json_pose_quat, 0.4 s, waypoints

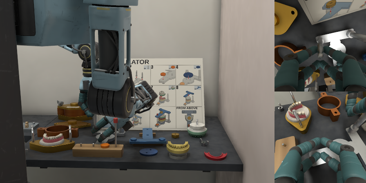R 312 96 40, -25 70 -66, 94 33 0, 0, tips 19 -5 131, 19 8 130, -19 7 129, -19 -7 129. L 364 182 92, 0 0 -100, 35 -94 0, 8, tips 19 12 130, 19 -12 130, -19 -5 130, -19 5 130. Base. Camera -428 -743 398, 73 65 -19, 66 -75 -1
{"right": {"position": [0.312, 0.096, 0.040], "rotation": [0.336, -0.526, -0.745, -0.236], "gripper": 0.000, "thumb": [0.019, -0.005, 0.131], "index": [0.019, 0.008, 0.130], "middle": [-0.019, 0.007, 0.129], "ring": [-0.019, -0.007, 0.129]}, "left": {"position": [0.364, 0.182, 0.092], "rotation": [0.001, 0.984, 0.178, -0.001], "gripper": 0.008, "thumb": [0.019, 0.012, 0.130], "index": [0.019, -0.012, 0.130], "middle": [-0.019, -0.005, 0.130], "ring": [-0.019, 0.005, 0.130]}, "base": [0.000, 0.000, 0.000]}

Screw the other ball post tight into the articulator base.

{"right": {"position": [0.311, 0.095, 0.034], "rotation": [0.337, -0.527, -0.745, -0.233], "thumb": [0.019, -0.004, 0.130], "index": [0.019, 0.004, 0.129], "middle": [-0.019, 0.005, 0.128], "ring": [-0.019, -0.006, 0.129]}, "left": {"position": [0.367, 0.200, 0.092], "rotation": [0.001, 0.943, -0.334, -0.001], "gripper": 0.000, "thumb": [0.019, 0.000, 0.125], "index": [0.019, 0.008, 0.120], "middle": [-0.019, 0.015, 0.118], "ring": [-0.019, -0.016, 0.118]}}
